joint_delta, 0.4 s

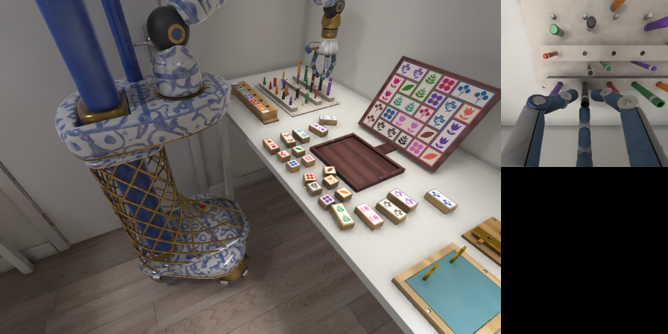R joints -12 59 -15 64 15 58 -64, 657 45 890, 0 0 -100, 49 87 0, 24, tips 0 -20 146, 17 10 146, -17 10 147. Torso joints 577. Base. Camera -65 -799 1312, 31 69 -65, 91 -42 -2

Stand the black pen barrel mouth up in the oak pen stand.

R500500500500500500500484t500510499i489494497m511494497 B500500500
